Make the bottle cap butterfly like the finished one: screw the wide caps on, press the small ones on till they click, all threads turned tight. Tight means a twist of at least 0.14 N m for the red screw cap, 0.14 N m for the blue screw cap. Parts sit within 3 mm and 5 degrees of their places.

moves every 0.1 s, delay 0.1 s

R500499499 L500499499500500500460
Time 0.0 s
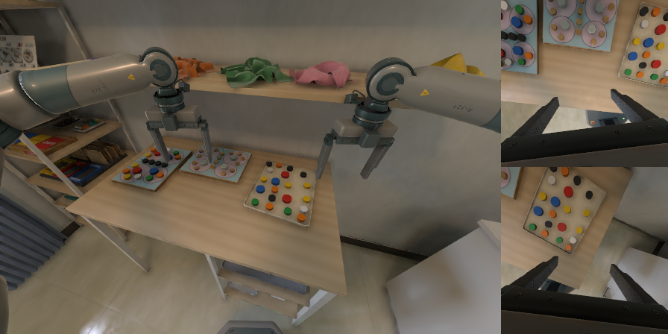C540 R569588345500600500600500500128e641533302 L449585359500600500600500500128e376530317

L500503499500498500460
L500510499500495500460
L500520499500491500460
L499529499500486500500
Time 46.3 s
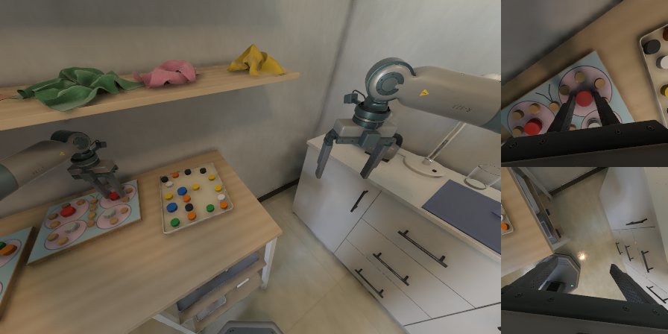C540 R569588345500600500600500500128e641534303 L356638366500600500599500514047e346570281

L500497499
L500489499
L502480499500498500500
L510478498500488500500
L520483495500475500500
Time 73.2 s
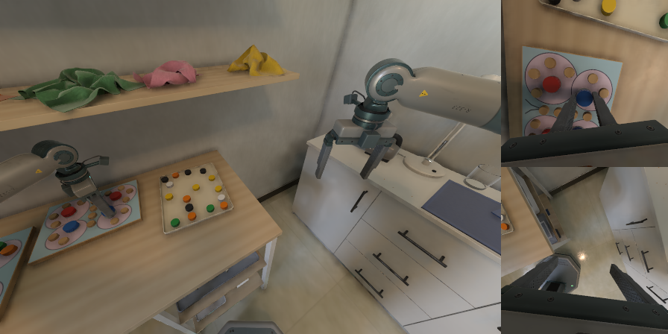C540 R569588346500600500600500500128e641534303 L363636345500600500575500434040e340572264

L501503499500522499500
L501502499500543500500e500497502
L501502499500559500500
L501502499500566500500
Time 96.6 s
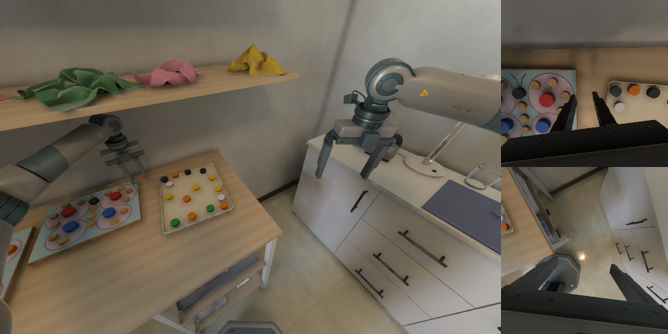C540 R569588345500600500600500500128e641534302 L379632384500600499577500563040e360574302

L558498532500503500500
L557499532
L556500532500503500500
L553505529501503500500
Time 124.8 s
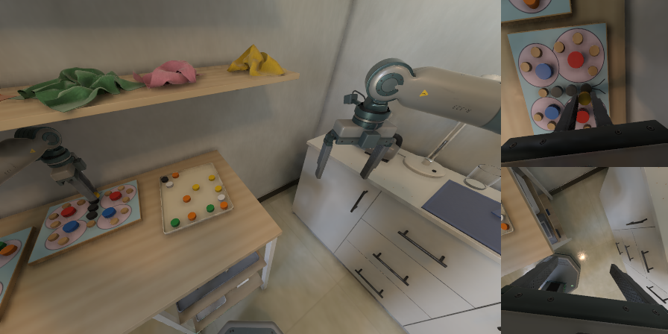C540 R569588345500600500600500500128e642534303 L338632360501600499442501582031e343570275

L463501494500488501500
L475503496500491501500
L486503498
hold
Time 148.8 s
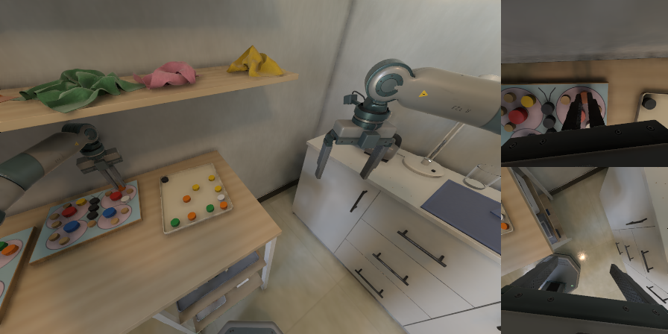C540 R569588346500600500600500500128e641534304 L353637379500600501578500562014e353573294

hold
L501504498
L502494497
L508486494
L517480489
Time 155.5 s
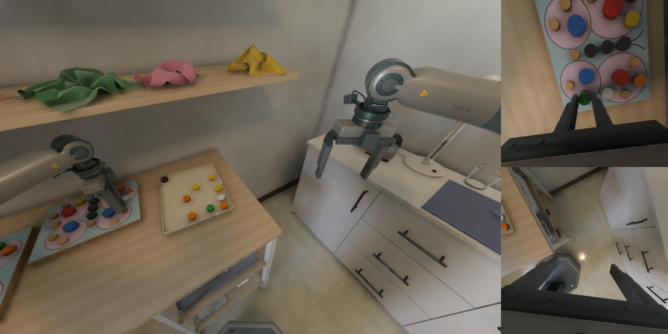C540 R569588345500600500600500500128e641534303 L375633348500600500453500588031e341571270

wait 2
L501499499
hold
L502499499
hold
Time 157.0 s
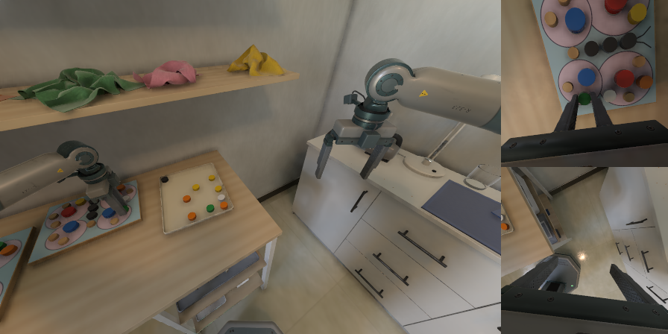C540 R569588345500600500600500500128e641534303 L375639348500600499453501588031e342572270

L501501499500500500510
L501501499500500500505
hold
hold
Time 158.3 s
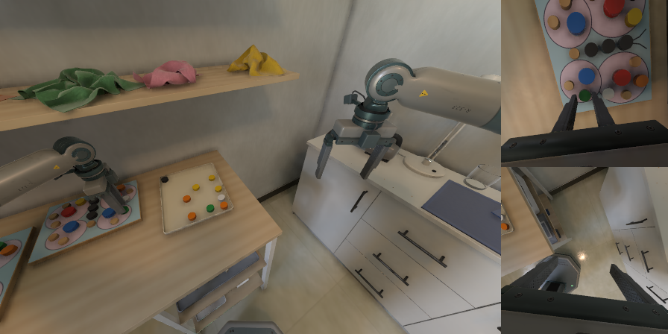C540 R569588345500600500600500500128e641534303 L375635348500600500453500588036e341571270

hold
hold
L500500500
L500503500
L500509499
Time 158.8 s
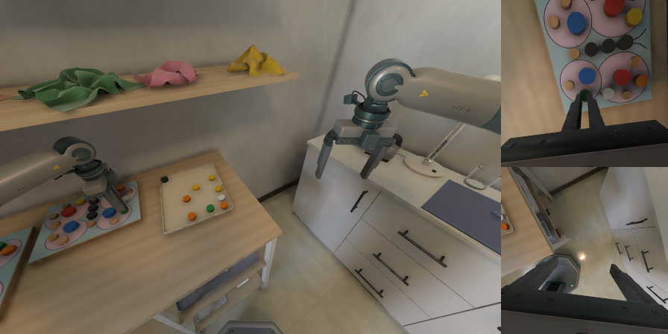C540 R569588345500600500600500500128e641534303 L375635348500600500453500588014e341571270

L501517499
L501517499
L501515499
hold
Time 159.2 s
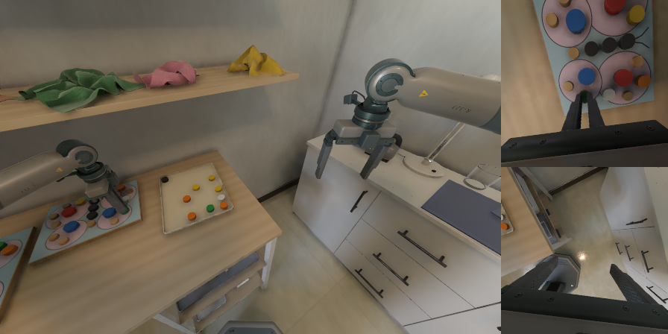C540 R569588346500600500600500500128e641534303 L375637349500600500453500588014e341572271

hold
hold
hold
L500504499
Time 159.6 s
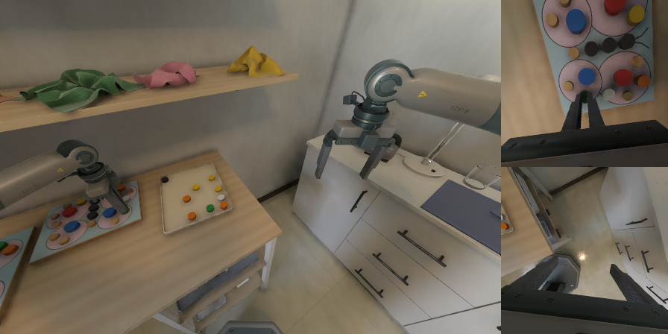C540 R569588346500600500600500500128e641534304 L374637349500600500452500588014e341572271

L501495499
L507486501500504500500
L515480503500509500500
L526482506501515500500
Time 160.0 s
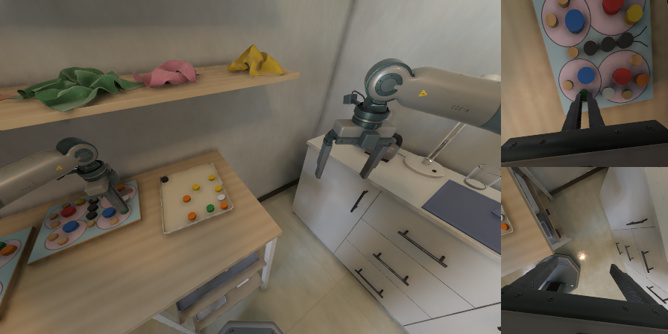C540 R569588346500600500600500500128e642534303 L376635349500600500455500589014e342571271

L535490509500520500526
L543496512500522500500
L548499514500523500500
L550499514500522500500
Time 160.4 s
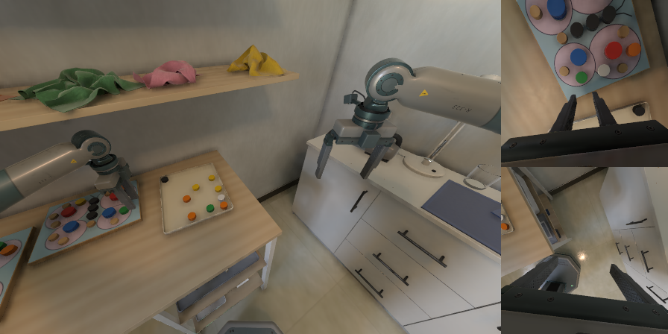C540 R569588346500600500600500500128e641534303 L388632353500600500476500597040e345573278

L551499515500522500500
L551499514500522500500
L551499514500523500500
L551499514500523500500
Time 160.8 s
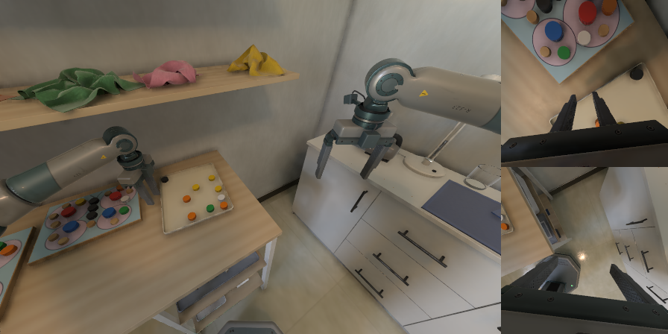C540 R569588345500600500600500500128e641534303 L405632358500600500503500600040e353577291

L550500514500523499500e530505536
L547505514500522499500
L542510512500521500500
L533513509501518500500
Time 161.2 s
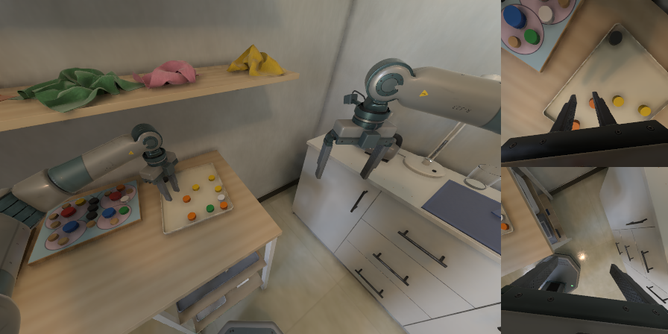C540 R569588345500600500600500500128e641534302 L422633363500600499530501595040e362580303

L524511506501515500500
L514507504501509499500
L508504501500505499500
L503502500
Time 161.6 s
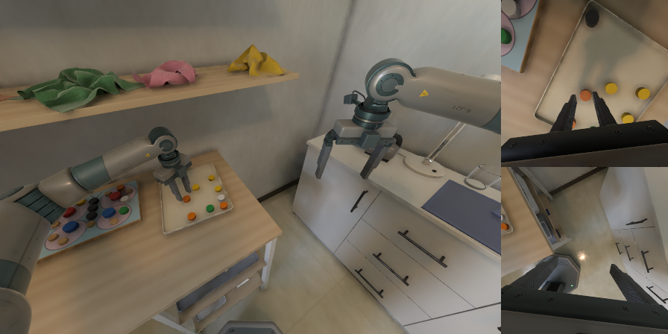C540 R569588345500600500600500500128e641534302 L430637366500600500545500589040e369582308

L501500499500501500500
hold
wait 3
L498499499
hold
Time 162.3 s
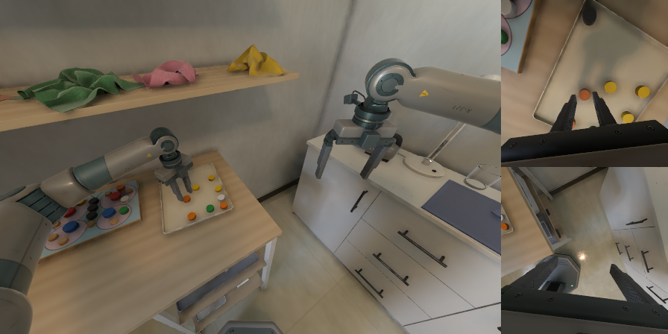C540 R569588345500600500600500500128e641534302 L431637366500600500546500589040e369582309

hold
hold
hold
L500506500
L500513500
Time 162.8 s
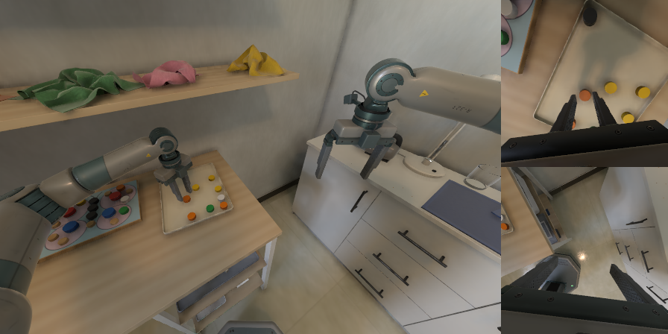C540 R569588345500600500600500500128e641534302 L430637366500600500546500589040e369582309

L500516499
L500513499
L500508499
L500504499
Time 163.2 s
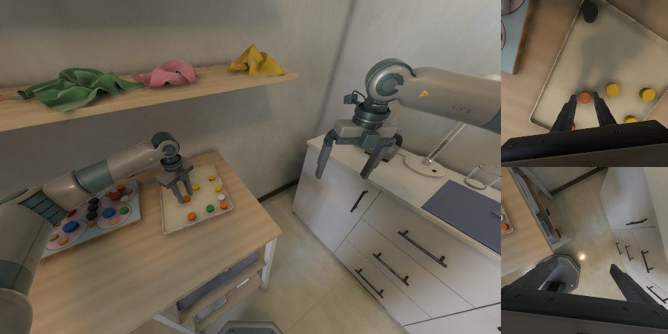C540 R569588345500600500600500500128e641534302 L430641366500600500546501589040e369584308

hold
hold
L500499499500500500460
hold
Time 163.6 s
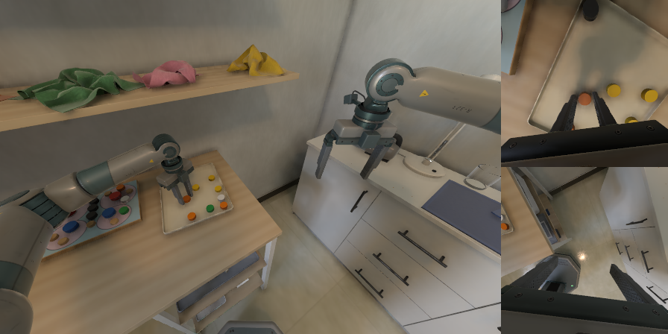C540 R569588345500600500600500500128e641534302 L430643366500600500546500589040e369585308

hold
hold
L500497500
L500489499
L499479499
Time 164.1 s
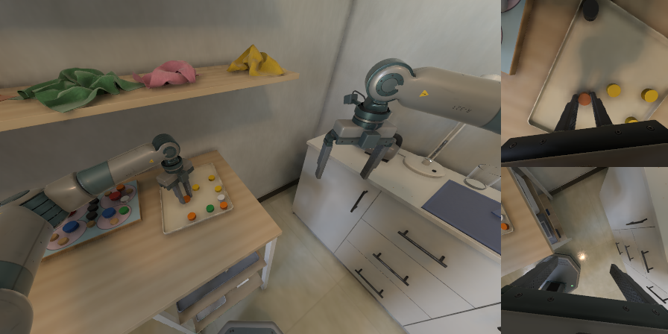C540 R569588345500600500600500500128e641534302 L430643366500600500546501589030e369585308

L492473495500503500500
L483474491500506500500
L469480484500510500500
L457486478500513500500
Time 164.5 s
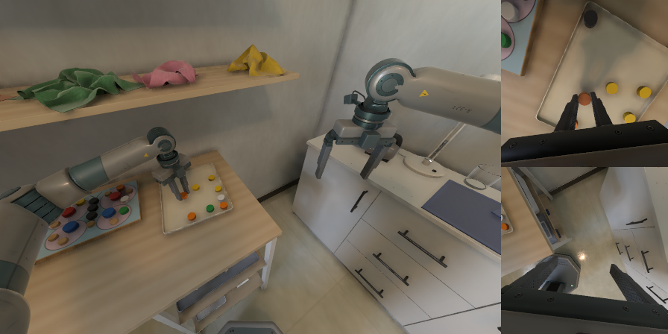C540 R569588345500600500600500500128e641534302 L428635365500600500549500587030e367581307

L447492472500514500500
L441496469500514500500
L438498468500514500500
L438499468499515500500
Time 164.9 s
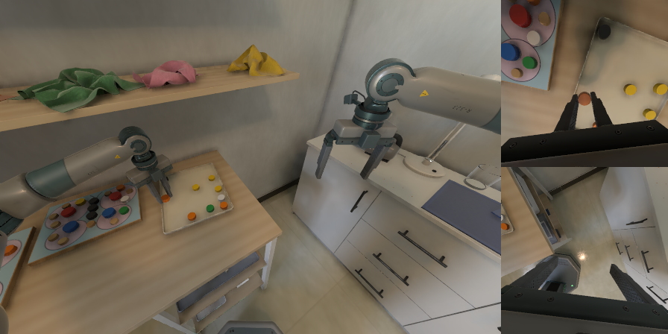C540 R569588345500600500600500500128e641534302 L412632356500600500562500578030e355576294

L438499468499515500500
L439499469500515500500
L443499471500514500500
L448499474500514501500
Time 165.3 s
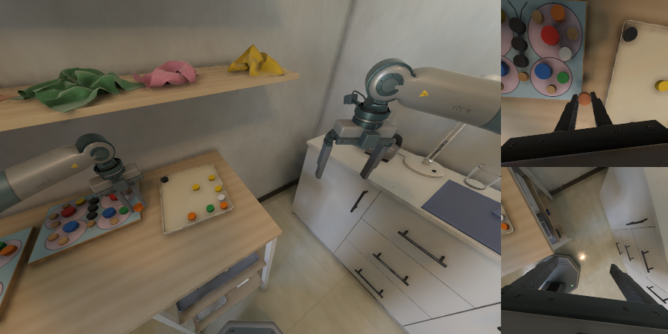C540 R569588345500600500600500500128e641534303 L390632346500600500575500566030e343570275

L460501479500512501500
L471503485500510501500
L482504490
L490503494500503500500
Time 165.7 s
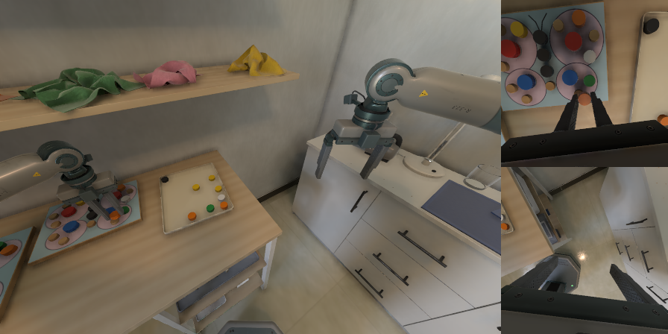C540 R569588346500600500600500500128e642534303 L375633338500600500584500554030e338565261

hold
L499499498500501500500
hold
hold
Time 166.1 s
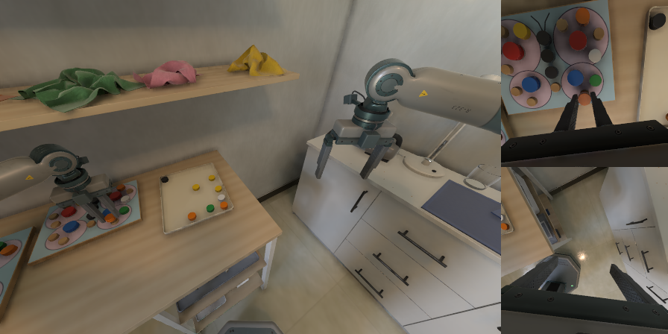C540 R569588346500600500600500500128e641534303 L372634337500600500586500551030e337564259

L501499500
L501500500
L501505500
L501510500
L501514499
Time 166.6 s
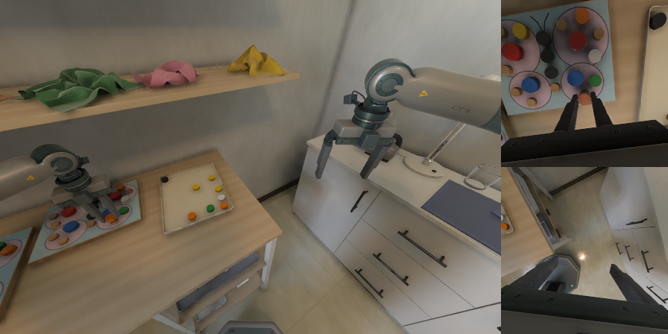C540 R569588346500600500600500500128e641534303 L372634337500600500586500551030e337564259

L501515499
L501511499
L501506500
L501502499
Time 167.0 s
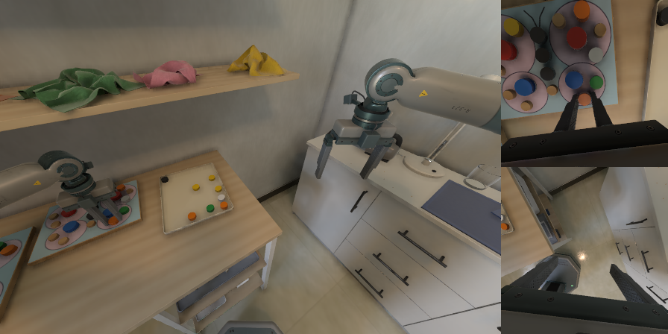C540 R569588346500600500600500500128e641534303 L372639337500600500586500551030e338565259

L501502499500500500510
L501502499500500500506
L501499499
L500488499
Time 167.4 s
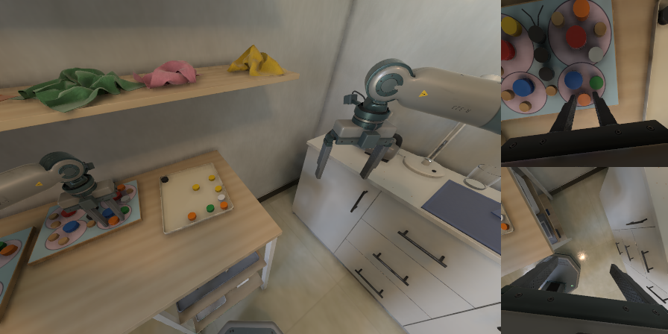C540 R569588346500600500600500500128e641534303 L372640337500600500586500551036e338566260

L500479499
L501481499
hold
hold
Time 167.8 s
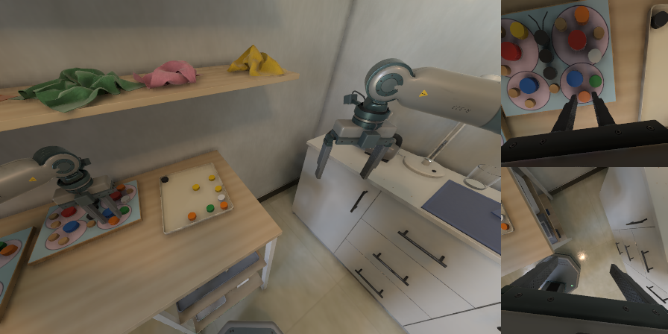C540 R569588346500600500600500500128e641534303 L372635337500600500586500551036e337564259

hold
L500499499500500500478
hold
hold
hold
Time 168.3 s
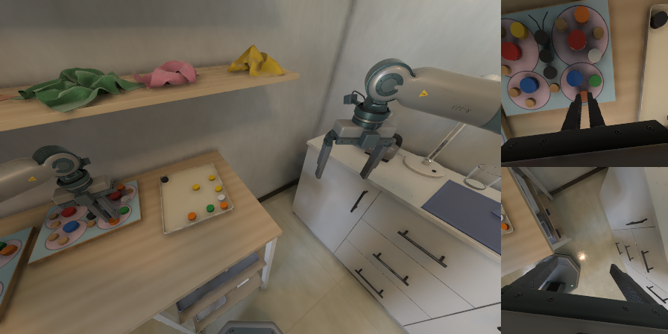C540 R569588346500600500600500500128e641534303 L373635337500600500586500551014e337564259

L501500499
L501502499
L501506499
L501513499
L500518499
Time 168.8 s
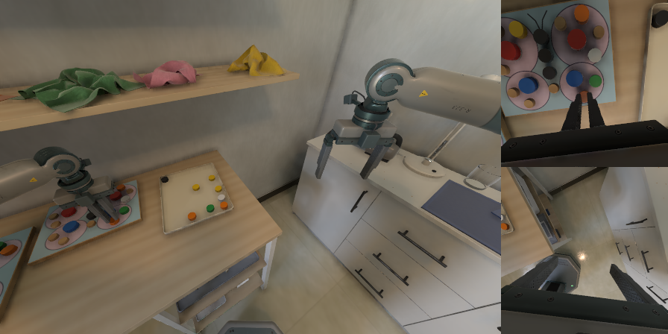C540 R569588346500600500600500500128e641534303 L373636337500600500586500551014e337565259

L500515499
L500515499
hold
hold
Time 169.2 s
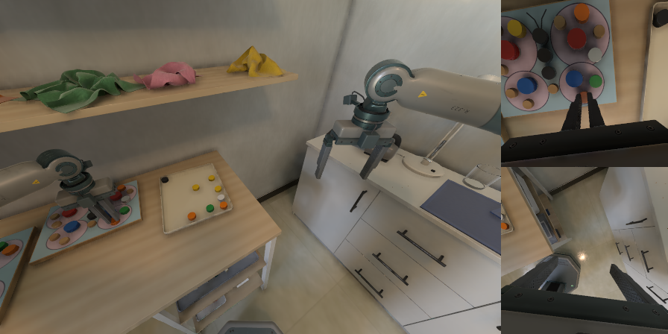C540 R569588346500600500600500500128e640534304 L372637338500600501586500552014e337565261

hold
L500504499
L501495500
L507487504
L515480509
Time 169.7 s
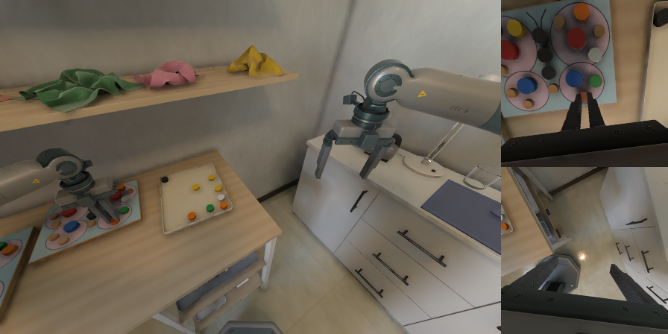C540 R569588346500600500600500500128e641534303 L372637337500600499586500551014e337565260

L526482516
L535489522500500500526e513512536
L543496529e519515547
L547499533
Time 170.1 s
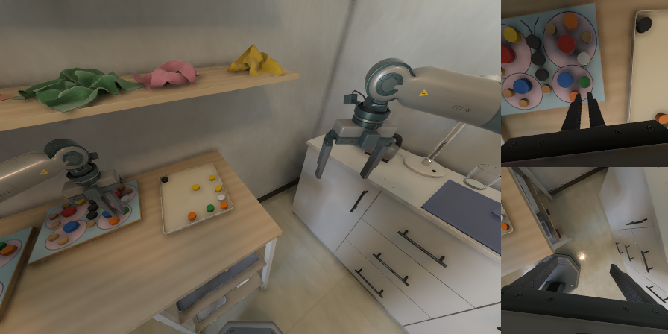C540 R569588346500600500600500500128e641534303 L380632342500600500586500551029e340567267

L550499534
L551499534
L551499534
L551499534
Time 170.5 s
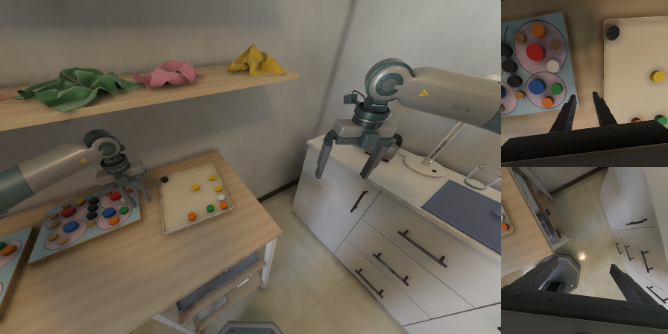C540 R569588345500600500600500500128e641534303 L396632354500600499586500551040e348573284

L550499534
L550499534
L550499534
L550500534
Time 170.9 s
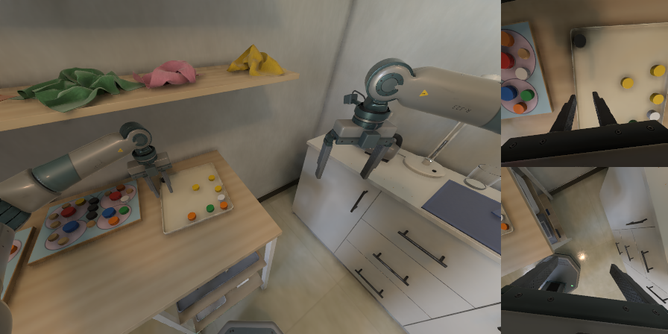C540 R569588345500600500600500500128e641534302 L413632366500600499586500552040e360577301

L547504532
L542510528
L533513522
L524512516
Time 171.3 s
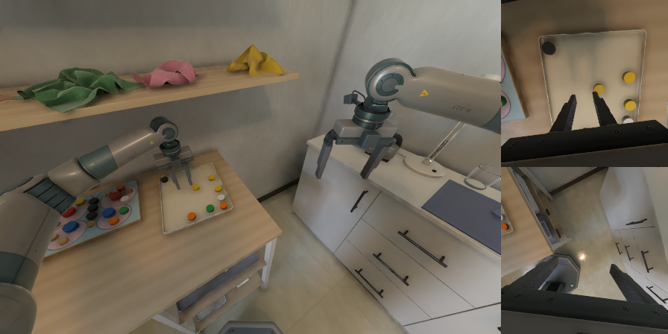C540 R569588345500600500600500500128e641534302 L429634378500600499586501552040e374579315

L514508509
L507504504
L502501501501500500500
hold
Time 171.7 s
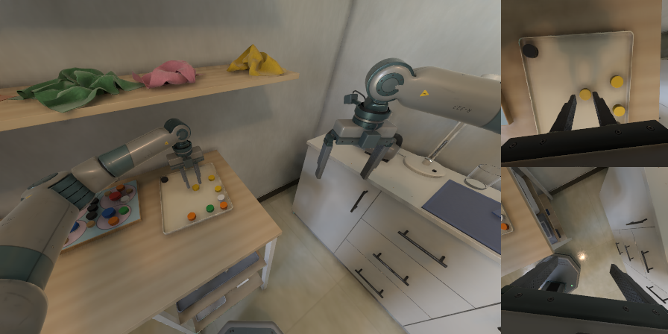C540 R569588345500600500600500500128e641534302 L436637382500600499586500551040e381581319

hold
L500506500
L499512500
L499515499
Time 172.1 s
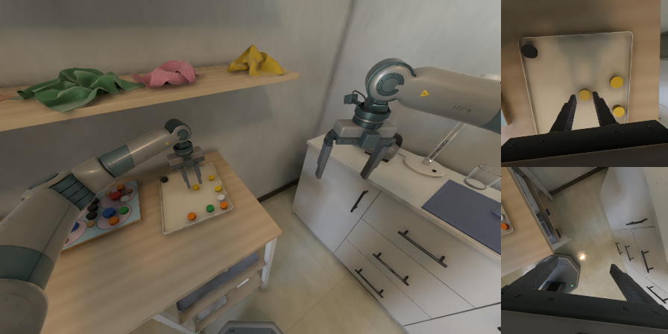C540 R569588345500600500600500500128e641534302 L436638382500600500586500551040e381581319

L499513499
L500508499
L500504499
hold
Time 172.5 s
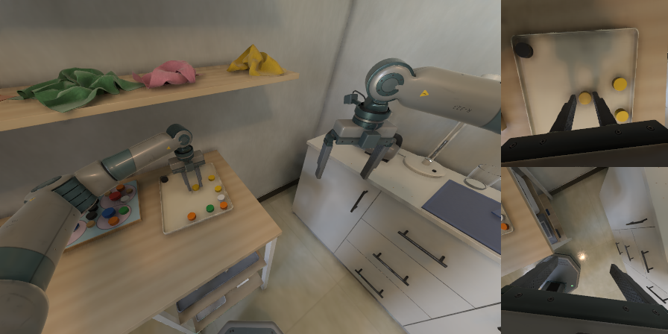C540 R569588345500600500600500500128e641534302 L436642382500600500586500551040e381583318

L500500499500500500460
hold
hold
hold
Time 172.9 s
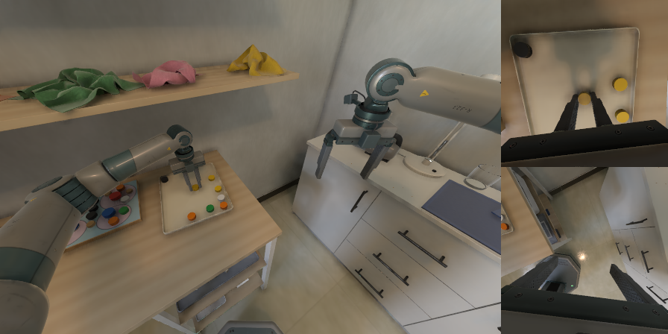C540 R569588345500600500600500500128e641534302 L436643382500600500586500551030e381584318

L500497499
L500489499
L499479499500499500500
L491473498501494500500
L482474497500488500500
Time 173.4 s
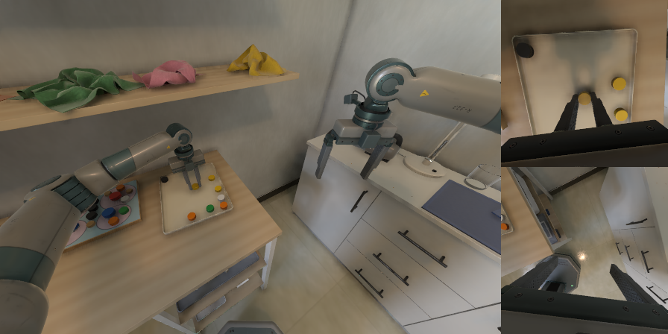C540 R569588345500600500600500500128e641534302 L436640382500600500586500552030e381582318

L468479495500481500500
L457485494500475500500
L446492493500472500500
L440496492500471500500
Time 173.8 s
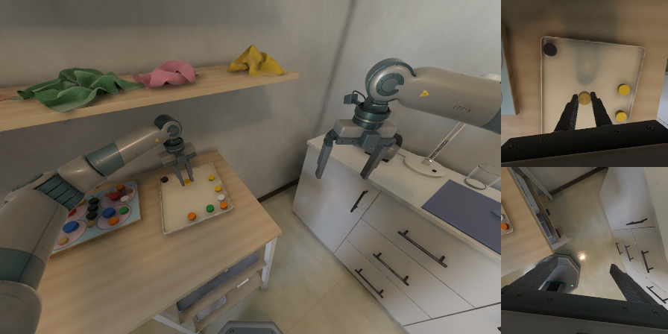C540 R569588345500600500600500500128e641534302 L427633381500600500574500567030e375579315

L436499492499471500500
L436499492500472500500
L436499492500472501500
L436499492500471501500
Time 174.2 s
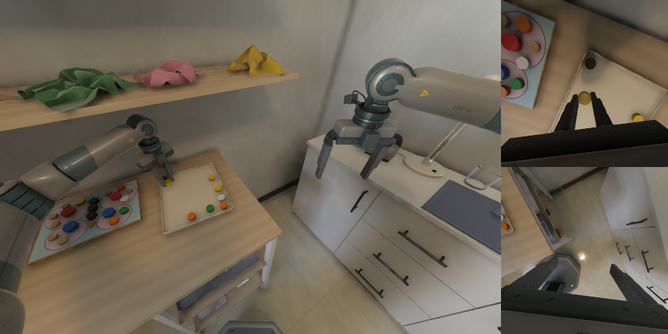C540 R569588345500600500600500500128e641534302 L406632379500600500547500588030e364577306

L437499492500471501500
L437499492500471500500
L442499492501472500500
L447499493501472501500
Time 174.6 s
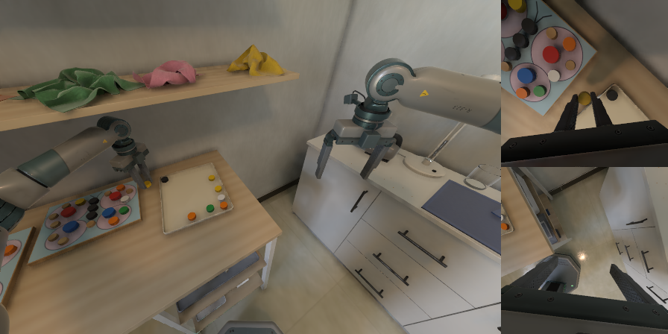C540 R569588345500600500600500500128e641534302 L384632376500600499514501599030e356575297

L459501494500476501500
L470503496500481501500
L482503497500489500500
L490502498500494501500
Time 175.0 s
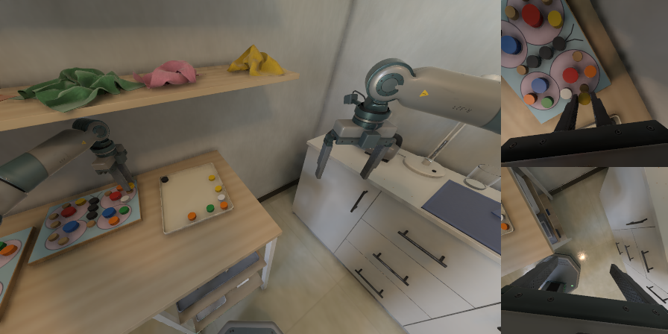C540 R569588345500600500600500500128e642534303 L368633374500600499484501599030e352574291

hold
hold
hold
hold
